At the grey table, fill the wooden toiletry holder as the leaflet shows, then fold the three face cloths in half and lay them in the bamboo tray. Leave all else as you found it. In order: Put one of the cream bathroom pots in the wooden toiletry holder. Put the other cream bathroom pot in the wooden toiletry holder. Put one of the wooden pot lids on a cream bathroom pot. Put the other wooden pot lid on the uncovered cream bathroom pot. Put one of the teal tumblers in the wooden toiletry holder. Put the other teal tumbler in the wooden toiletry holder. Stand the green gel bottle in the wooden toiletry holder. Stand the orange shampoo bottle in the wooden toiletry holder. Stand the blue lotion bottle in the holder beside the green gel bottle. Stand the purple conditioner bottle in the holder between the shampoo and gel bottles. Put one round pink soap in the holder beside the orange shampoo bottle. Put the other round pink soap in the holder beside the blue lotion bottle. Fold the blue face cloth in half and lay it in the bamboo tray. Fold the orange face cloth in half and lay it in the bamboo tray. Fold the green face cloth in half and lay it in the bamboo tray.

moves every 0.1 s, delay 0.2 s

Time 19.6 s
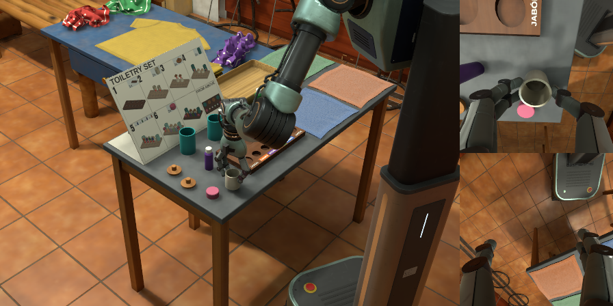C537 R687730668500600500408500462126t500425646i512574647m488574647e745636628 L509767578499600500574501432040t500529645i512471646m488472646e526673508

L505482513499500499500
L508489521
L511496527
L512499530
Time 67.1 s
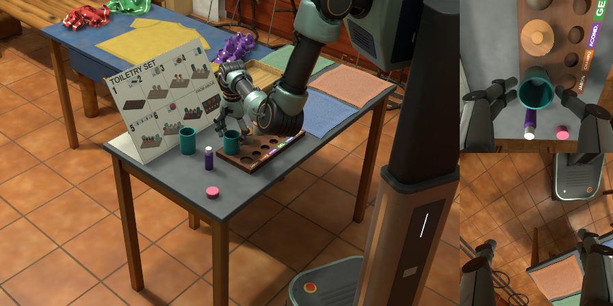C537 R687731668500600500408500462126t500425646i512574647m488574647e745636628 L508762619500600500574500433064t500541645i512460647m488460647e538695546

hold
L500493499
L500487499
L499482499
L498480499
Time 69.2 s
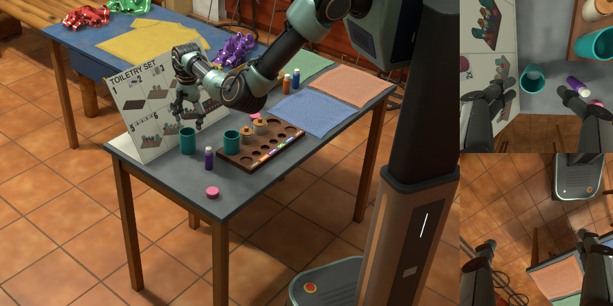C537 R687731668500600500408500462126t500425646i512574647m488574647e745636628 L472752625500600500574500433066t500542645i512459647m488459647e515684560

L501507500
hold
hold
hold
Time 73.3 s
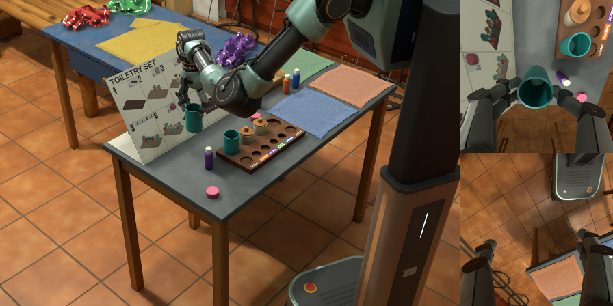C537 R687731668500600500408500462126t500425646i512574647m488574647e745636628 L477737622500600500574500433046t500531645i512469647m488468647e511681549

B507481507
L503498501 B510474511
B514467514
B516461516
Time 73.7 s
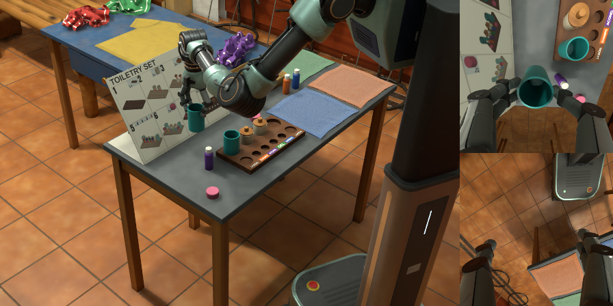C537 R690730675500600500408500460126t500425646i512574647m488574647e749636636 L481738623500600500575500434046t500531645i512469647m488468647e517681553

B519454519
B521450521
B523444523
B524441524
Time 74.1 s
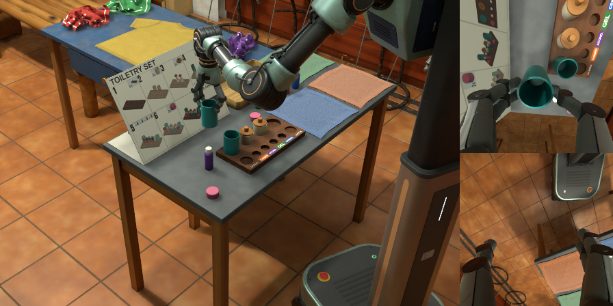C537 R698730693500600500411500455126t500425646i512574647m488574647e759636658 L493737630500600500579500439046t500531645i512469647m488468647e532681561

B526438526
B528436527
B528434528
B528434528
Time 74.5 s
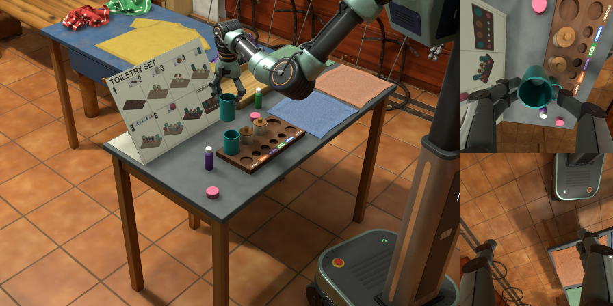C537 R708730719500600500414500448126t500425646i512574647m488574647e772636689 L508737641500600500583500445046t500531645i512469647m488468647e552681575

B527435527
B527437526
B525440525
B524443524
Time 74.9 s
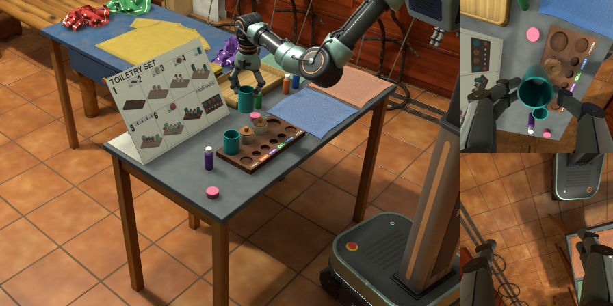C537 R716731749500600500419500441126t500425646i512574647m488574647e782636723 L524737654500600500588500452046t500531645i512469647m488468647e573681592

B522447523
B520451521
B517458517
B515464515
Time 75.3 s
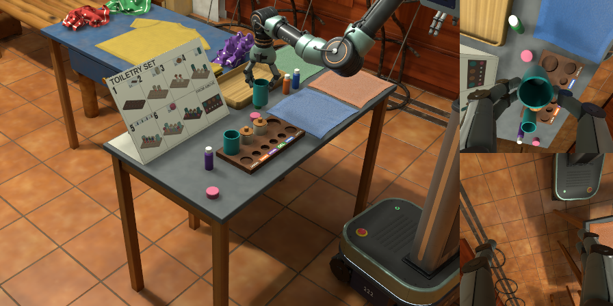C537 R721731773500600499423500436126t500425646i512574647m488574647e788636752 L535737665500600500591500458046t500531645i512469647m488468647e589681606

B513469513
B509477510
B506485506
B503493503
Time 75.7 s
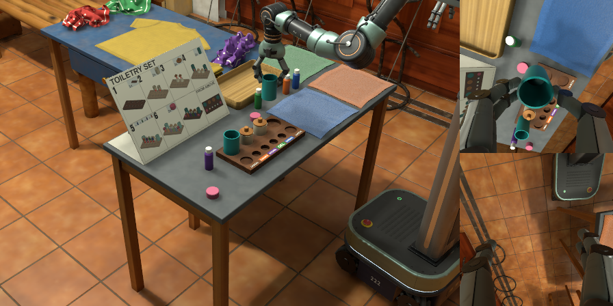C537 R723731788500600499426500433126t500425646i512574647m488574647e791636769 L542737673500600500593500462046t500531645i512469647m488468647e598681615

hold
hold
hold
hold
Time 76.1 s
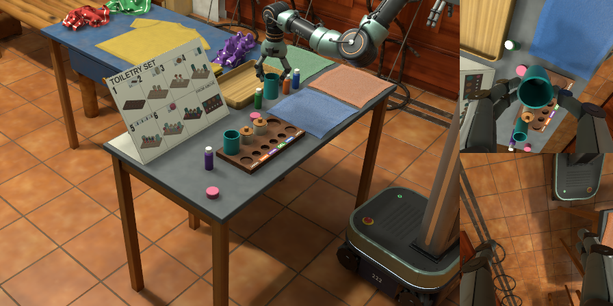C537 R723730789500600500426500432126t500425646i512574647m488574647e791636771 L542737672500600500593500462046t500531645i512469647m488468647e599681616

hold
hold
hold
hold
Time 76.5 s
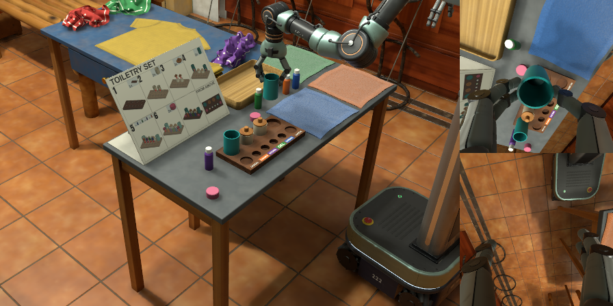C537 R723731789500600500426500432126t500425646i512574647m488574647e791636771 L542737673500600500593500462046t500531645i512469647m488468647e599681617

hold
L501502495500503500500
L502506491500506500500
L503509488500508500500
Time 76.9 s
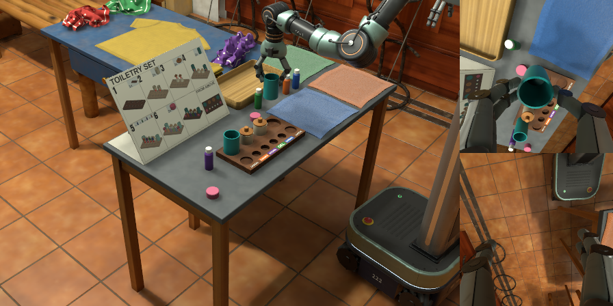C537 R723731789500600500426500432126t500425646i512574647m488574647e791636771 L542738672500600500592500461046t500531645i512469647m488468647e599681616

L504511485500509500500
L504513482500511500500
L504515482501512500500
L504517485501512500500
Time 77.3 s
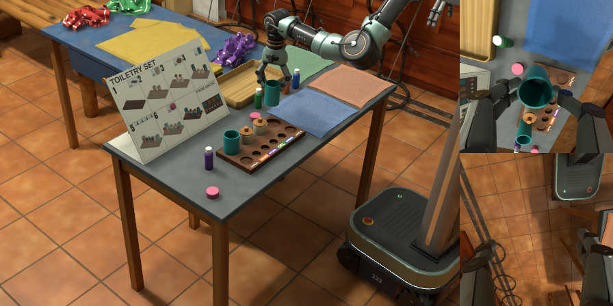C537 R723731789500600500426500432126t500425646i512574647m488574647e791636771 L544744665500600500584500446046t500531645i512469647m488468647e600680611

L503519488500512500500
L502519493500509500500
L501519496500506500500
L501516498
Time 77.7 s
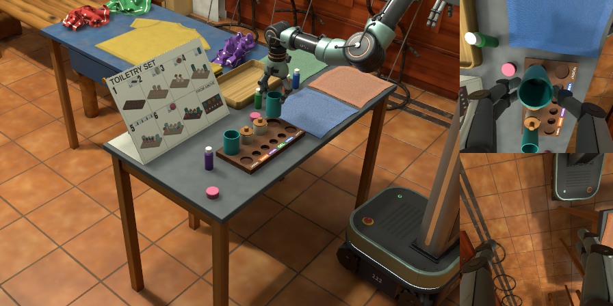C537 R723730789500600500426500432126t500425646i512574647m488574647e791636771 L545751661500600500576500435046t500531645i512469647m488468647e603680608

L501512499
L501505499
hold
hold
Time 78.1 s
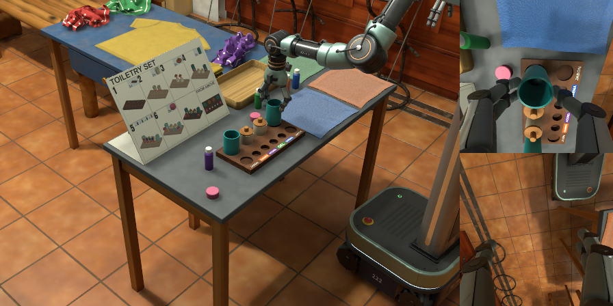C537 R723731789500600500426500432126t500425646i512574647m488574647e791636771 L545757661500600500574500433046t500531645i512469647m488468647e604682610

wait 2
L500500500
L500501500
L500501500
L500501500
L500501499
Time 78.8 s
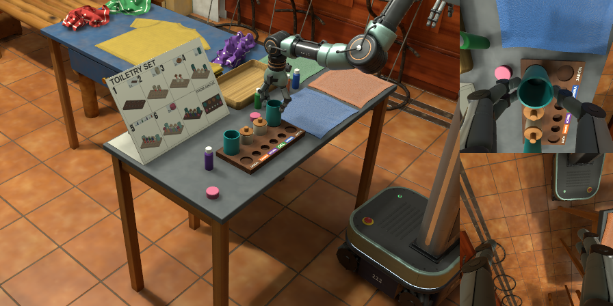C537 R723731789500600500426500432126t500425646i512574647m488574647e791636771 L545757661500600500574500433046t500531645i512469647m488468647e604683611

L501501499
L501501499
L501502499
hold
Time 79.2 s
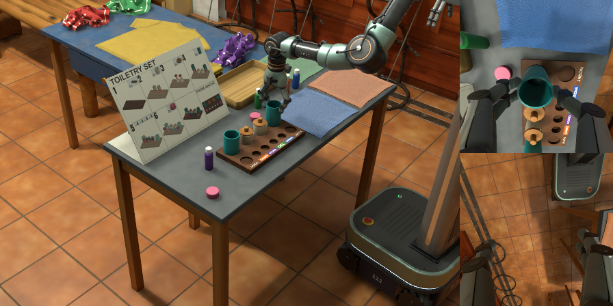C537 R723731789500600500426500432126t500425646i512574647m488574647e791636771 L545758661500600500574500433046t500531645i512469647m488468647e605683611

L500501499
L500502499
L501502499
L501502500
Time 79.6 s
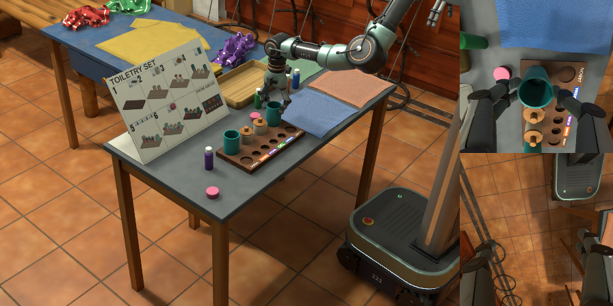C537 R723731789500600500426500432126t500425646i512574647m488574647e791636771 L545759661500600500574500433046t500531645i512469647m488468647e605683612

L501502500
L500501500
L500501499
L501501499
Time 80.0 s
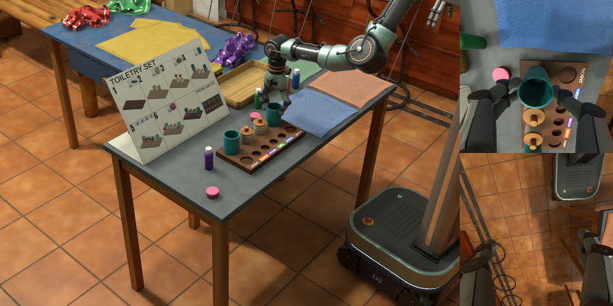C537 R723731789500600500426500432126t500425646i512574647m488574647e791636771 L545761661500600500574500433046t500531645i512469647m488468647e605684613

L501501499
L501501499
hold
hold
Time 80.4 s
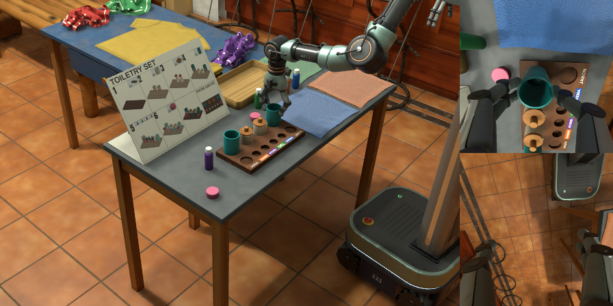C537 R723731789500600500426500432126t500425646i512574647m488574647e791636771 L545761661500600500574500433046t500531645i512469647m488468647e605684613

Lt500493499i500506499m500506499
Lt500501500i500501500m500501500
Lt500501500i500498500m500498500
Lt500502500i500497500m500497500
Lt500503500i500496500m500496500
L500500499t500508500i500492500m500492500
Lt500508500
Li500495500m500495500
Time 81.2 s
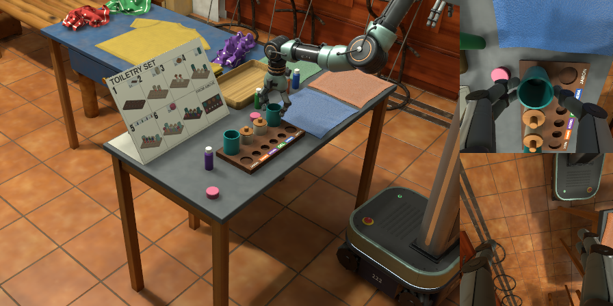C537 R723731789500600500426500432126t500425646i512574647m488574647e791636771 L545762661500600500574500433053t500535645i512465647m488465647e605684613

hold
hold
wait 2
L501493499
L501487499
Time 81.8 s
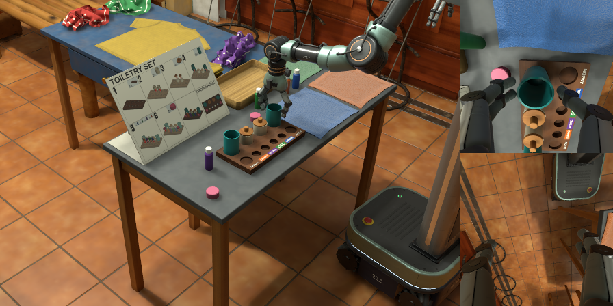C537 R723731789500600500426500432126t500425646i512574647m488574647e791636771 L545762661500600500574500433066t500542645i512459647m488459647e605684613

L501483499
L500480500t500496500i500504500m500504500
L499478504t500488500i500512500m500512500
L497479508t500488500i500512500
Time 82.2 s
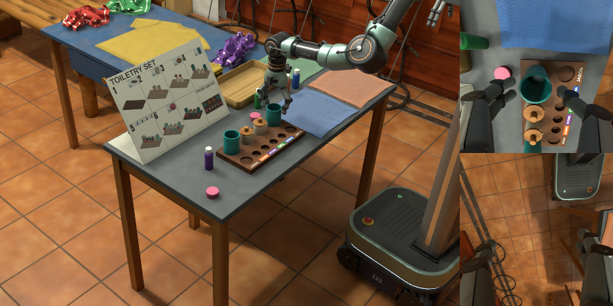C537 R723731789500600500426500432126t500425646i512574647m488574647e791636771 L545755661500600500574500433065t500542645i512460647m488460647e604682610

L494486517t500497500i500502500m500502500
L492494524t500493499i500506499m500506499
L491499527t500498500i500502500m500502500
L490499528t500492499i500507499m500507499
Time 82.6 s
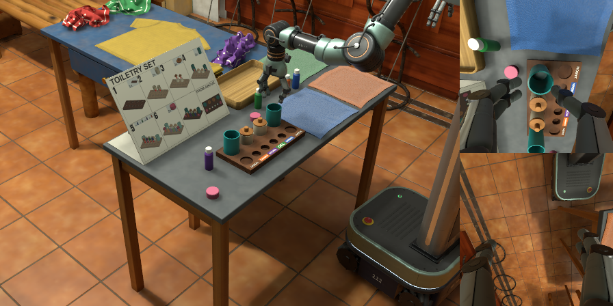C537 R723730789500600500426500432126t500425646i512574647m488574647e791636771 L542749668500600500574500433047t500532645i512468647m488468647e602683616

L490499529t500499500i500501500m500502500
L490499529500501501500
L491499528
L491499527m500499500
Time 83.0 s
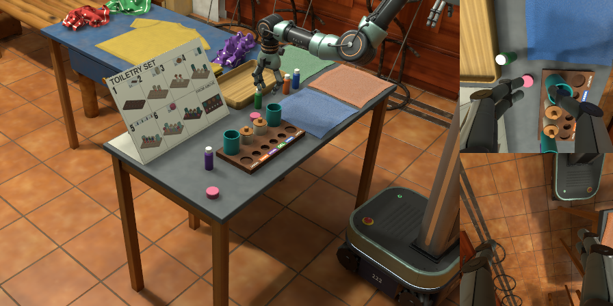C537 R723731789500600500426500432126t500425646i512574647m488574647e791636771 L538749679501600500574500433037t500527645i512473646m488473646e600686631

L491500526t500501500
L492502523
L494508515
L497514508
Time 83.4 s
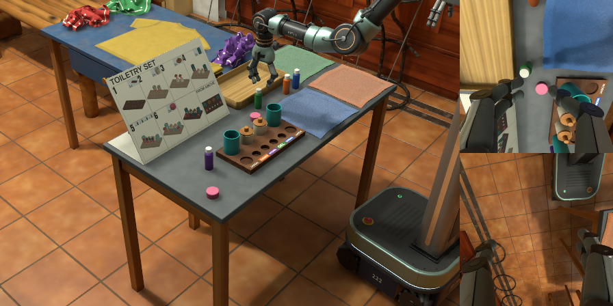C537 R723731789500600500426500432126t500425646i512574647m488574647e791636771 L534749691500600500574500432039t500528645i512472646m488472646e597684645

L499515503
L500513500
L500507499
hold
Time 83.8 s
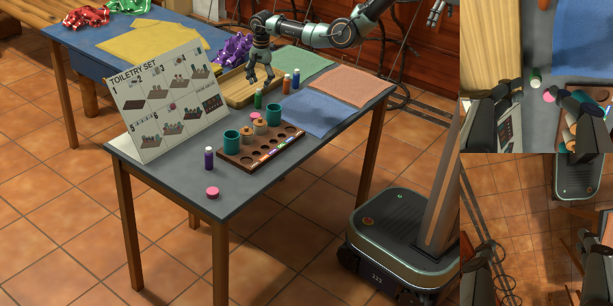C537 R723731789500600500426500432126t500425646i512574647m488574647e791636771 L533755695500600500574500432040t500529645i512472646m488472646e597684649

hold
hold
hold
L500509499t500499500i500501500m500501500
L500519499t500495499i500504499m500504499
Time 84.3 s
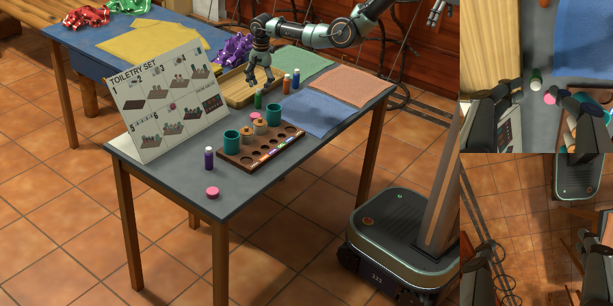C537 R723731789500600500426500432126t500425646i512574647m488574647e791636771 L533756695500600500574500432040t500529645i512472646m488472646e597684650

L501521499t500498500i500501500m500501500
L501517499t500494499i500505499m500505499
L500509499t500500501i500500501m500500501
Lt500502501
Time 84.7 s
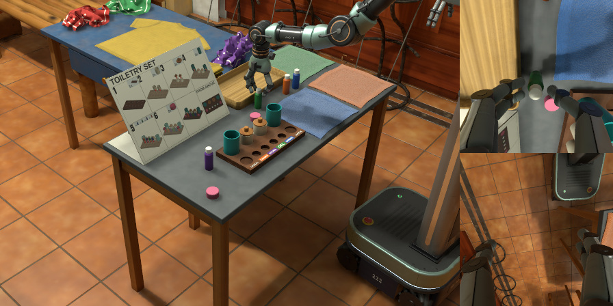C537 R723731789500600500426500432126t500425646i512574647m488574647e791636771 L533765695500600500574500432034t500526645i512474646m488474646e597683653

Lt500503501
L501500498
Lt500496500i500504500m500505500
Lt500488500i500512500m500513500
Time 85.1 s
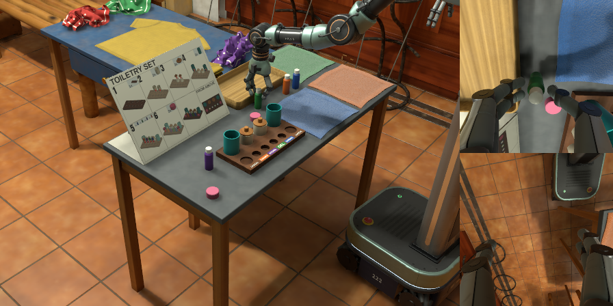C537 R723731789500600500426500432126t500425646i512574647m488574647e791636771 L533766695500600500574500432036t500527646i512474647m488474647e596683653

Lt500488500i500512500
Lt500496499i500504499m500503499
Lt500494497i500504498m500504498
Lt500490496i500507497m500507497
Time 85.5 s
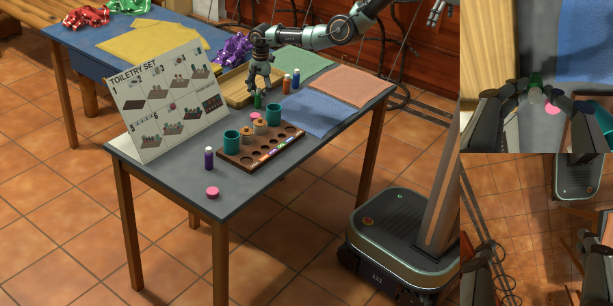C537 R723731789500600500426500432126t500425646i512574647m488574647e791636771 L533766695500600500574500432021t500520646i512481648m488482648e596683653

Lt500491496
Lt500491497i500508498m500508498
Lt500491497
Lm500508497
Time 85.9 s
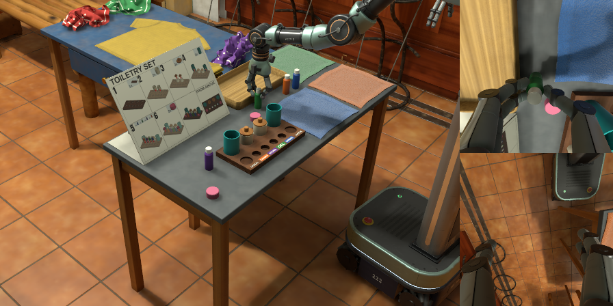C537 R723731789500600500426500432126t500425646i512574647m488574647e791636771 L533766695500600500574500432019t500518645i512482647m488482647e596683653

hold
L500498499
L500493499
L500487499
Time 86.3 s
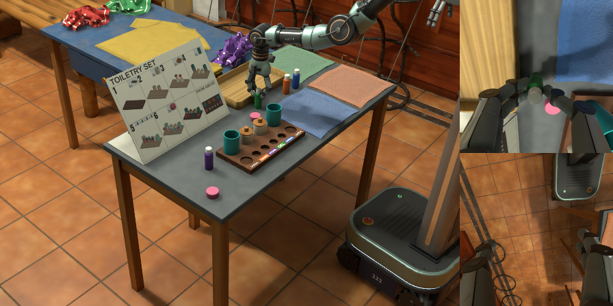C537 R723731789500600500426500432126t500425646i512574647m488574647e791636771 L533766695500600500574500432019t500519645i512482647m488483646e596683653

L501484499
L501481499
L500479499
L500477499
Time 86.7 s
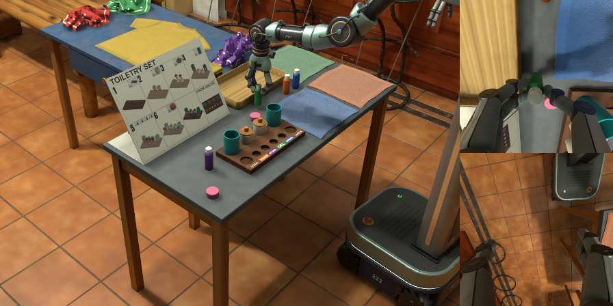C537 R723731789500600500426500432126t500425646i512574647m488574647e791636771 L533759695499600500574500432019t500519645i512482647m488483646e597684650

L501475499
L501474497
L502474491
L503475486
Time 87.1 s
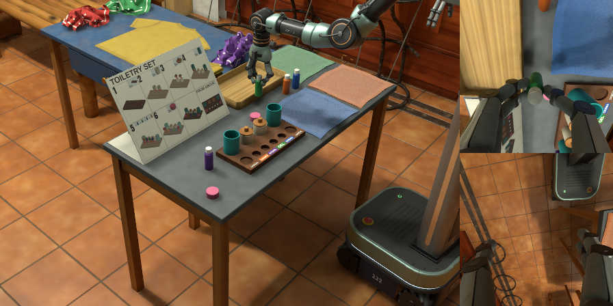C537 R723731789500600500426500432126t500425646i512574647m488574647e791636771 L533749695499600500574500432019t500519645i512482647m488483646e597684647

L504481478
L505488472
L506494469
L506497467
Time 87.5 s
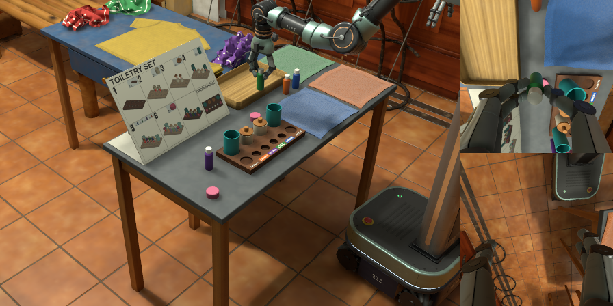C537 R723731789500600500426500432126t500425646i512574647m488574647e791636771 L534741686499600500574501432019t500519645i512482647m488483646e597684636

L507499466
L507500466
L507500465
L507499465
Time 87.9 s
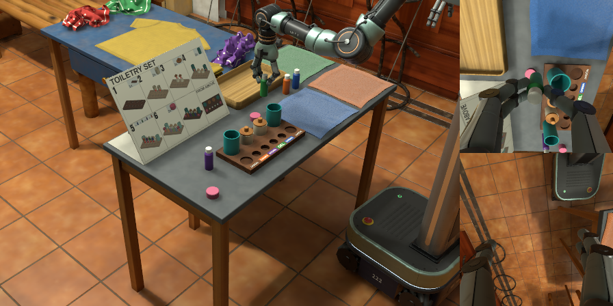C537 R723731789500600500426500432126t500425646i512574647m488574647e791636771 L537741672499600500574500432019t500519645i512482647m488483646e597681619

L506499465
L506499465
L506500466
L506501467
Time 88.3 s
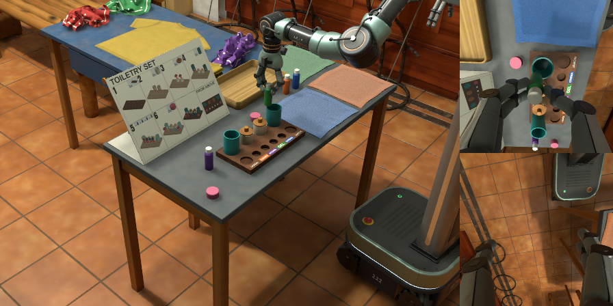C537 R723731789500600500426500432126t500425646i512574647m488574647e791636771 L540741657500600500574500432019t500519645i512482647m488483646e597672602

L506502468
L505503469500499499500
L505503469
L505504471500500500500
